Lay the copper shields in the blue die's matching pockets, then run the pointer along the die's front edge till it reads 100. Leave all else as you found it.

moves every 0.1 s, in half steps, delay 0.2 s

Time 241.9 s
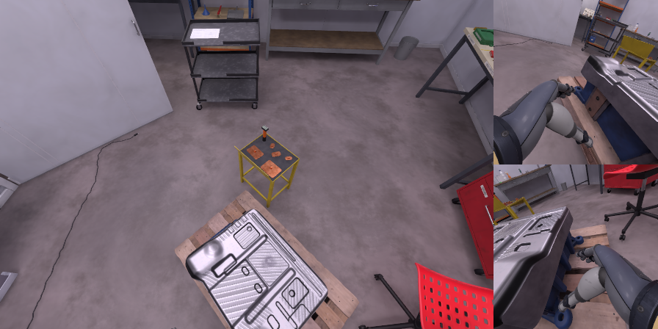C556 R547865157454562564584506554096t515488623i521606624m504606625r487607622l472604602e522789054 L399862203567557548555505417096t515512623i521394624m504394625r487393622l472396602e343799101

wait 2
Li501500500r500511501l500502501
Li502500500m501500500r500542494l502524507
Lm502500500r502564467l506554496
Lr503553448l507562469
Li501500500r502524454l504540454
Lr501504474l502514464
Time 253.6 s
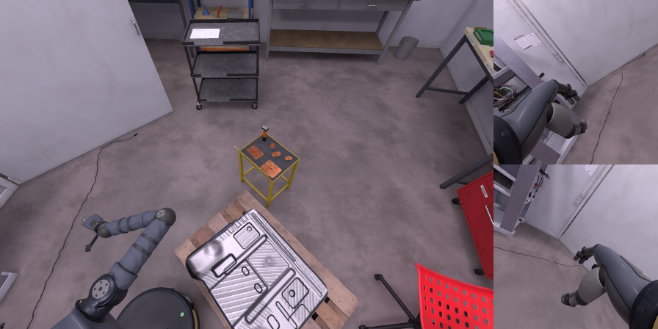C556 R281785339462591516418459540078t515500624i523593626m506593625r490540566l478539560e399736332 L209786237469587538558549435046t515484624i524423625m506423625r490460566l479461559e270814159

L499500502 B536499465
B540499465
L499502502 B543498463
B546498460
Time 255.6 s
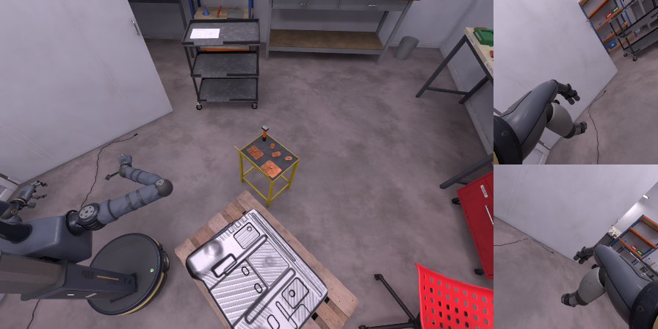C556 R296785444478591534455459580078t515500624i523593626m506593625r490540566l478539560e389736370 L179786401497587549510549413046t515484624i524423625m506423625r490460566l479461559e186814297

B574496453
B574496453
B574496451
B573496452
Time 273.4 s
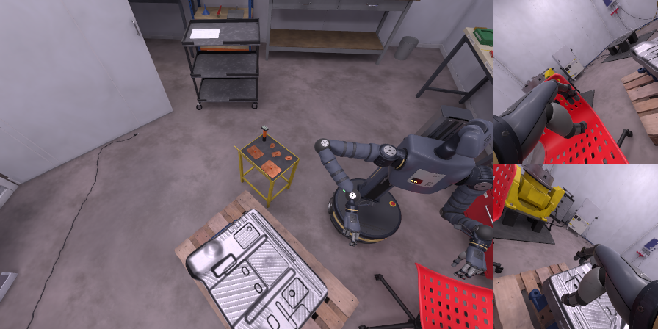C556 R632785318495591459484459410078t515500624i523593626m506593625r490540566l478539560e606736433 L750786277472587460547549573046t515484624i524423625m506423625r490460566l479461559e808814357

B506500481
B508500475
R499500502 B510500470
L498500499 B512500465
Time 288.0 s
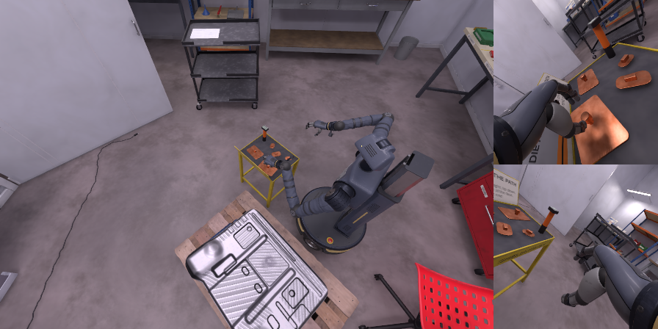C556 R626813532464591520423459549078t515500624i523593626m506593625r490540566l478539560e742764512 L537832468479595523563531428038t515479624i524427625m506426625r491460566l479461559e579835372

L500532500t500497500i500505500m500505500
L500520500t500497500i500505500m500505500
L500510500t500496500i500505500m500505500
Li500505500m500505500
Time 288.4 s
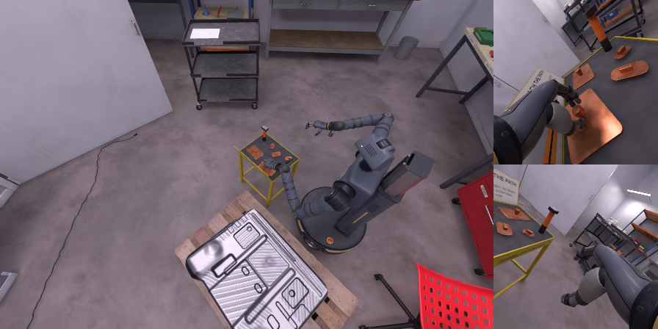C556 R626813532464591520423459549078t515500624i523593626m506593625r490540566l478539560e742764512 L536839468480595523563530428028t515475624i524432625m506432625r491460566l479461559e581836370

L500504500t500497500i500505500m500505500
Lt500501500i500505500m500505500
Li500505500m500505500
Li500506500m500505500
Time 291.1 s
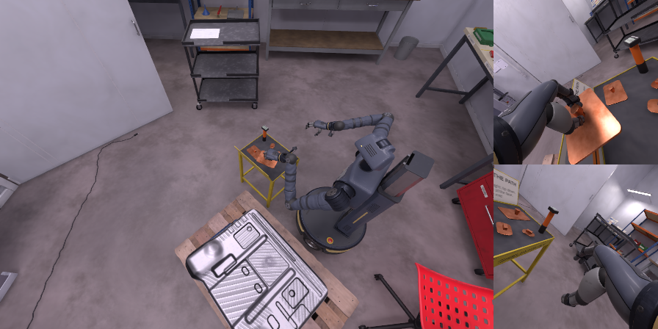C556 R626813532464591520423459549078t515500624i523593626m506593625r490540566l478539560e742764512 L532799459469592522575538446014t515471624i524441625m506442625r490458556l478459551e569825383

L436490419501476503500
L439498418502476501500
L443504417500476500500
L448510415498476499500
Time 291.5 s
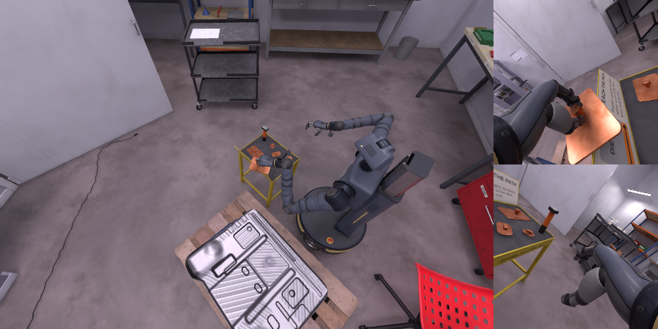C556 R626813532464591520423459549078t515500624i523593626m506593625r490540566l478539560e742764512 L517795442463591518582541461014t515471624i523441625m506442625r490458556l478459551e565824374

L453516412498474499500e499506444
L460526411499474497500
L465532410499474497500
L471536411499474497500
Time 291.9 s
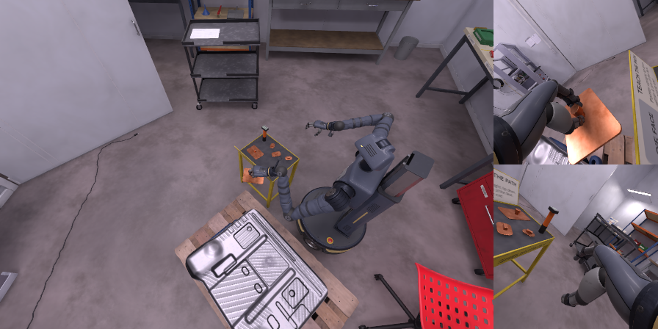C556 R626813532464591520423459549078t515500624i523593626m506593625r490540566l478539560e742764512 L505799422461592511589540477014t515471624i523441625m506442625r490458556l478459551e565826363

L477540411499474497500
L484542411499474497500
L486544410500474496500
L488544410500474496500
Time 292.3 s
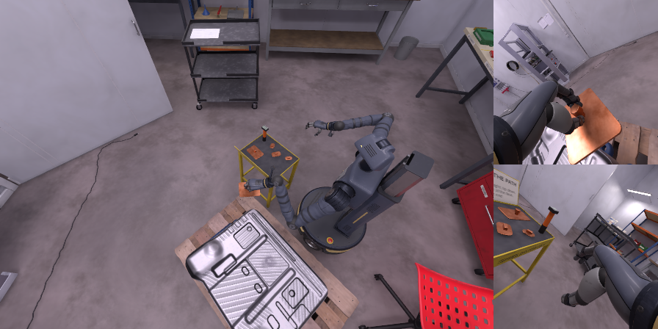C556 R626813532464591520423459549078t515500624i523593626m506593625r490540566l478539560e742764512 L498808402462593503592538495014t515471624i524441625m506442625r490458556l478459551e570829351

L492544412499474497500e540512455
L495546411499474497500e542510456
L495546411499476497500e541510464
L494548412501476498500e543510471
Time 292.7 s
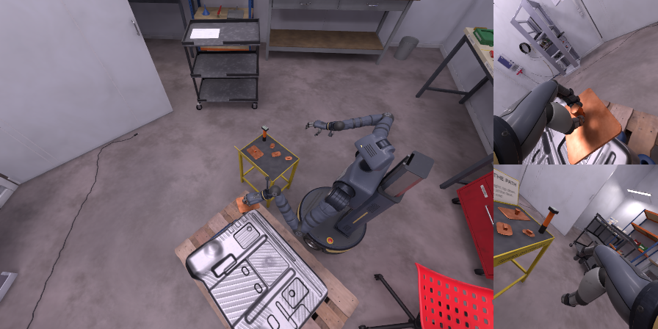C556 R626813532464591520423459549078t515500624i523593626m506593625r490540566l478539560e742764512 L495821379465594495592535515014t515471624i524441625m506442625r490458556l478459551e582833339

L495550415501474498500e541508475
L496554418501476496500e537508480
L497556420500478496500e535508485
L498556431499480497500e531506490
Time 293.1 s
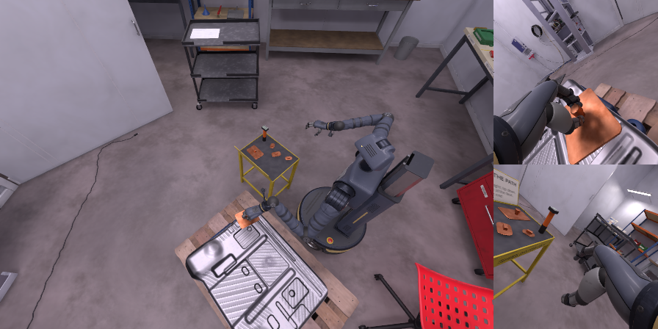C556 R626813532464591520423459549078t515500624i523593626m506593625r490540566l478539560e742764512 L494833359469595489589533533014t515471624i524441625m506442625r490458556l478459551e591835333

L499552444500482500500e526506493
L499548461500486500500
L500542477500492500500
L500530487
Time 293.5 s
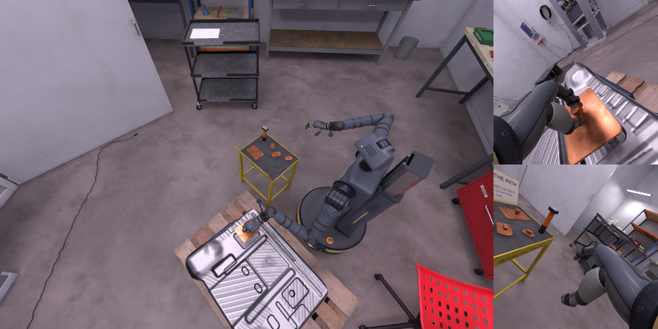C556 R626813532464591520423459549078t515500624i523593626m506593625r490540566l478539560e742764512 L494847345473595486584531545014t515471624i524441625m506442626r490458556l478459551e597837332

L501520496
L502506501
hold
hold
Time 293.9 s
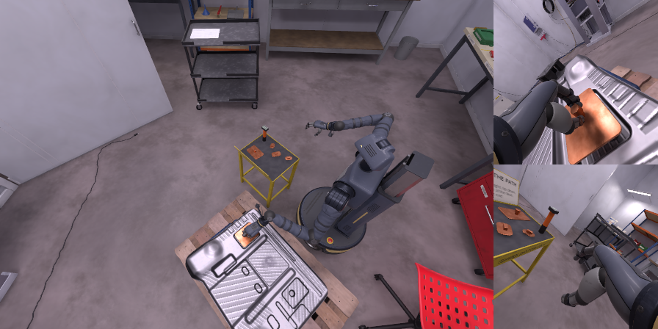C556 R626813532464591520423459549078t515500624i523593626m506593625r490540566l478539560e742764512 L493854342473595485583531547014t515471624i524441625m506442626r490458556l478459551e600837332

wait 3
L502492501
hold
L500492500
hold
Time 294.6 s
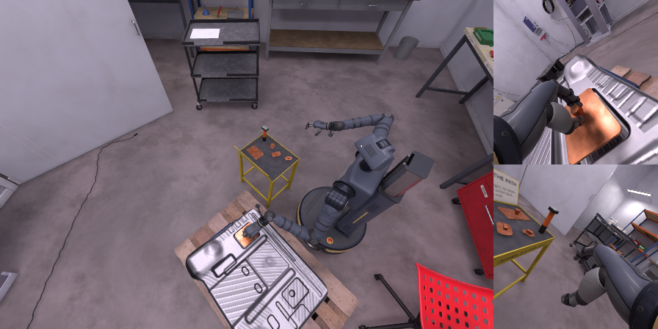C556 R626813532464591520423459549078t515500624i523593626m506593625r490540566l478539560e742764512 L494854342473595485583531547014t515471624i524441625m506442626r490458556l478459551e600837332

hold
L502500501502498501500
L500506500505498504500
L500512500
L501512498503498503500
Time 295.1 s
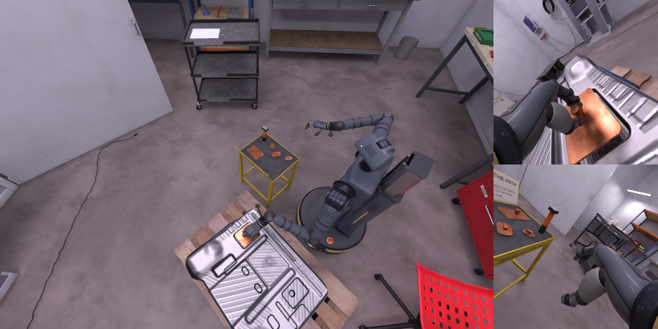C556 R626813532464591520423459549078t515500624i523593626m506593625r490540566l478539560e742764512 L493855342473595486582531548014t515471624i524441625m506442626r490458556l478459551e600838333

L502512501
L502512501
L502510501t503479493i499510496r500499500
L500506500
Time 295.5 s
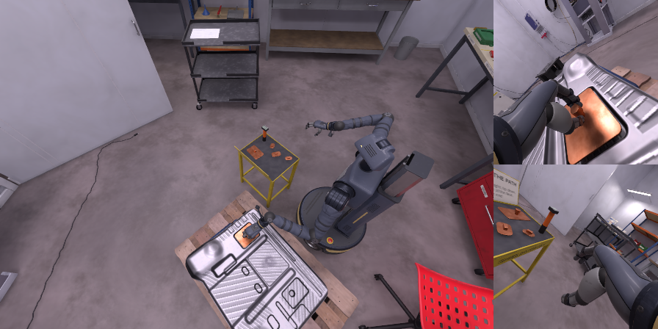C556 R626813532464591520423459549078t515500624i523593626m506593625r490540566l478539560e742764512 L493859342471595487581531550014t515471624i524441625m506442626r490458556l478459551e602838334

hold
L502496501m499511495
hold
hold
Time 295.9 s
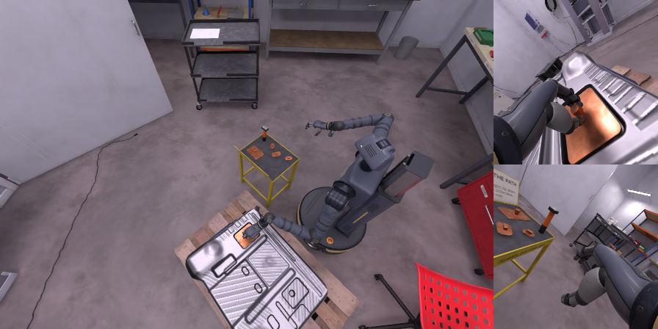C556 R626813532464591520423459549078t515500624i523593626m506593625r490540566l478539560e742764512 L493861342471595487581531549014t515471624i525441625m506442626r490457556l478459551e602839334

L502498501t502485496i498507498m500508496
Lt501495499i499503499m500503499
L502496501t500501500i500499500m500499500
Lt500502500i500498500m500498500
L500494500t500503500i500497500m500497500
L500490500t500504500i500496500m500496500
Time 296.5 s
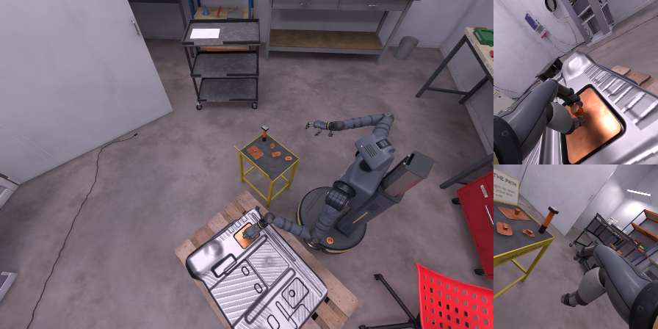C556 R626813532464591520423459549078t515500624i523593626m506593625r490540566l478539560e742764512 L493861342471595487581531549017t515472624i525440626m506440626r490457556l478459551e603839334

L500480500t500512500i500486500m500484499r500502503l500500503e495496490
L501468503500502500500t500515500i499485500m500484499r500503504l500501503
L503452514500504500500t500509500m500488499r500502506l501502506
L504440529500506500500t500501500r500501503
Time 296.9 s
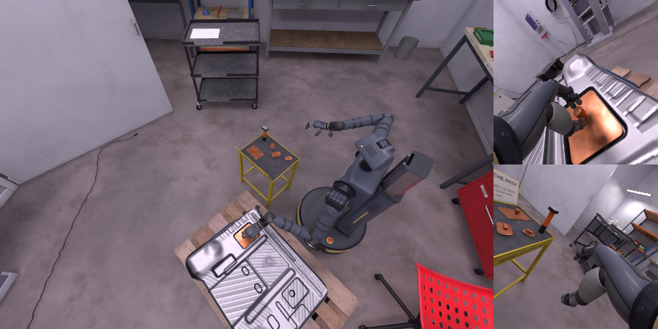C556 R626813532464591520423459549078t515500624i523593626m506593625r490540566l478539560e742764512 L493856343471595488581532549041t515483624i525428626m506427625r490459559l478459553e601838332

L506434553497512501500r500500502l500500503
L510432572497518501500t500497500r500500502l500500502
L512438583500520500500l500500502e467494514
L512446590500520500500r500500502e463494518
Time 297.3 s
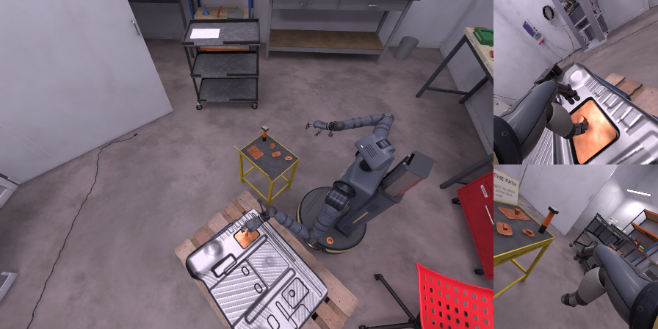C556 R626813532464591520423459549078t515500624i523593626m506593625r490540566l478539560e742764512 L494844351469594489584533543047t515485624i524423626m506423625r490460562l478460557e598837333

L510452593499520502500r500500502
L510452593499522502500r500500502
L512454594500522500500
L512456596500522500500
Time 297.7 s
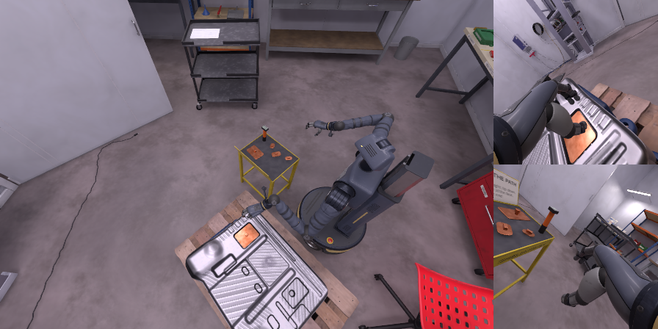C556 R626813532464591520423459549078t515500624i523593626m506593625r490540566l478539560e742764512 L497832372467594493589534529046t515484624i524422626m506423625r490460565l478460559e590837338

L512456596499520502500
L512456596499520502500
L512458596499522502500e460486549
L512458596499522502500e462482552
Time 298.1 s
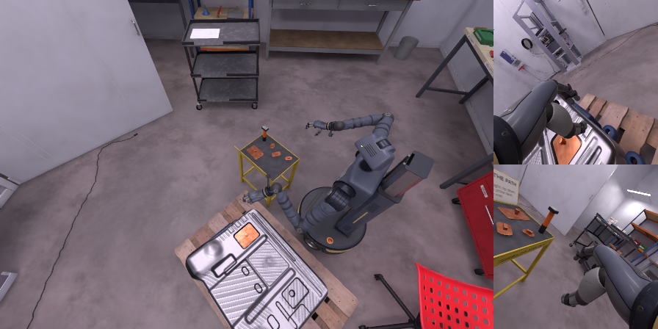C556 R626813532464591520423459549078t515500624i523593626m506593625r490540566l478539560e742764512 L499822393465594497593535514046t515484624i524422626m506423625r490460566l479460559e582835348

L512458596499522502500e466482558
L513460597502522501500e468480563
L513460597502520501500
L512460596499520502500
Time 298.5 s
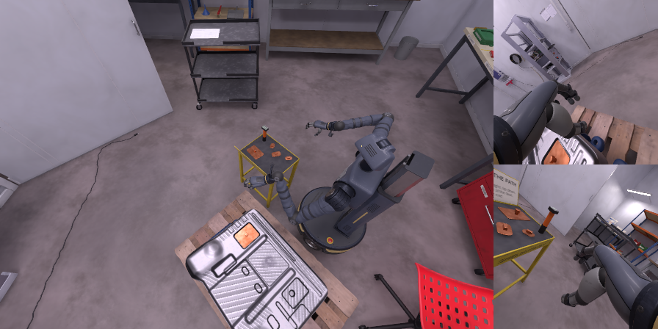C556 R626813532464591520423459549078t515500624i523593626m506593625r490540566l478539560e742764512 L502813415464593502593536498046t515484624i524422626m506423625r490460566l479460559e573832361

L511462598499520502500
L513464598500520500500
L513470598500520500500
L514478601500520500500e488470555
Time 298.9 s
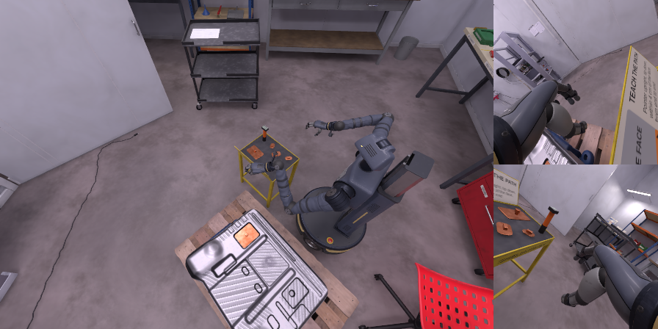C556 R626813532464591520423459549078t515500624i523593626m506593625r490540566l478539560e742764512 L505803440464593508591537482046t515484624i524422626m506423625r490460566l479460559e567825380

L515490604502520501500e479464539
L513502603502520501500e473462526
L511516602500520500500e480466527
L512526600501520498500e488470527
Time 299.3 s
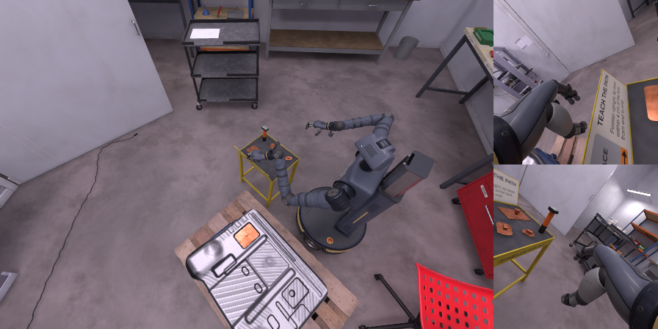C556 R626813532464591520423459549078t515500624i523593626m506593625r490540566l478539560e742764512 L507800460465593512588537470046t515484624i524422626m506423625r490460566l479460559e564819388

L515534599501520498500e482466521
L512542596501518498500e485468522
L509548593501518498500e503478533
L510552589501518498500
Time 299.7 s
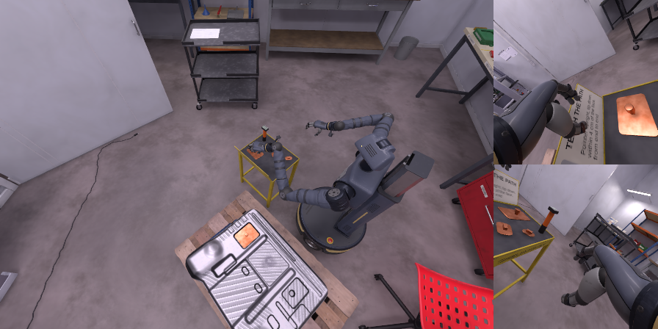C556 R626813532464591520423459549078t515500624i523593626m506593625r490540566l478539560e742764512 L510808485469594516582535456046t515484624i524422626m506423625r490460566l479460559e559809396

L510554576502516501500
L509556561502512501500
L506556543501508498500
L503550527501506498500
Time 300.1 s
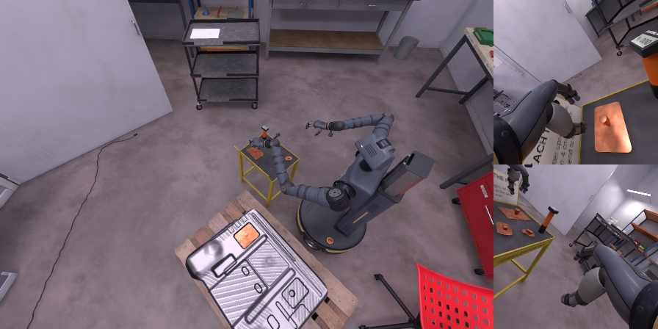C556 R626813532464591520423459549078t515500624i523593626m506593625r490540566l478539560e742764512 L513819503471594519577535446046t515484624i524422626m506423625r490460566l479460559e563807405

L500538511
L501528503502502501500
L500514500
hold
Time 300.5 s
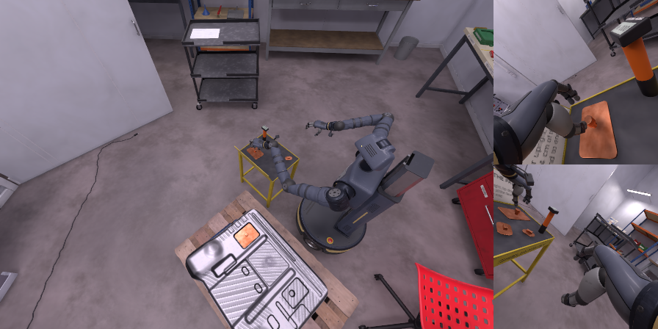C556 R626813532464591520423459549078t515500624i523593626m506593625r490540566l478539560e742764512 L513828507472594520575534444046t515484624i524422626m506423625r490460566l479460559e565808406

hold
L500500500
L500504500t500496500i500505500m500504500
L500518500t500495500i500506500
L499534497i500506500m500505500
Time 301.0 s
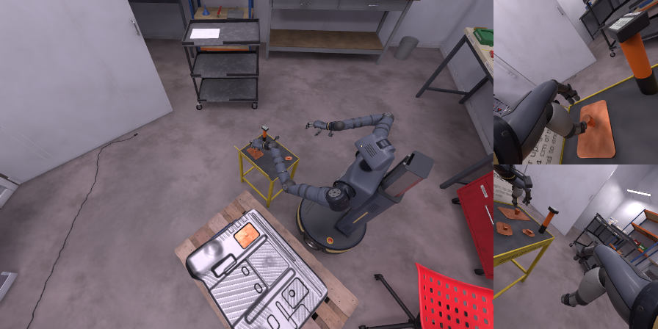C556 R626813532464591520423459549078t515500624i523593626m506593625r490540566l478539560e742764512 L513829507472594521575535444045t515483624i524423626m506423625r490460566l479460559e565808406

L499542497t500496500i500506500m500505500
L500540500498498499500t500496500i500506500
L500530500i500506500m500504500
L500520500500500500500t500496500i500506500m500504500
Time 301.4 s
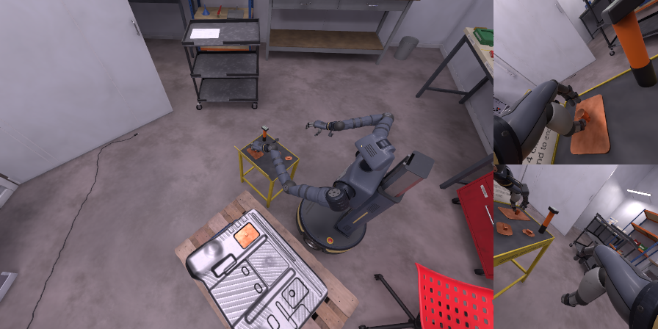C556 R626813532464591520423459549078t515500624i523593626m506593625r490540566l478539560e742764512 L513836506472594520575534444034t515478624i524430626m506429625r490460566l479460559e567810405

Lt500496500i500506500m500504500
L500504500t500496500i500506499m500504500
Lt500496500i500507499m500504500
Lt500501500i500506500m500504500
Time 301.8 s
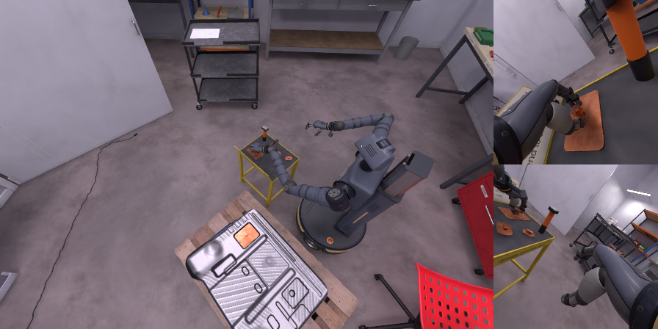C556 R626813532464591520423459549078t515500624i523593626m506593625r490540566l478539560e742764512 L513840506473594520576534444022t515474624i524439626m506434625r490460566l479460559e568811406

Li499500500m500504500
Lm500505500
Li499499499m500505500
Lt500498500i500503499m501500500
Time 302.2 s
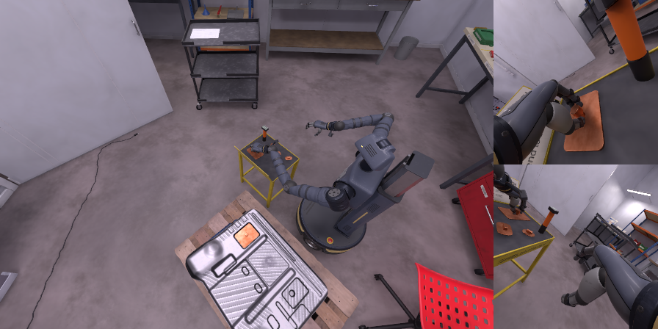C556 R626813532464591520423459549078t515500624i523593626m506593625r490540566l478539560e742764512 L513840507473594520576534444020t515474624i524440626m506438625r490460566l479460559e568811406

Lt500491498i499507498m500502498r500500499
L501500498t501483496i499510497m500506496r500500497l500500497
Lt501480494i498512496m499509495l501500497
L500496500t501488497i499509498m500506498r500500497
L500482500r500500497l501499498
L501464498t501486496i498509497m500507497l500500498
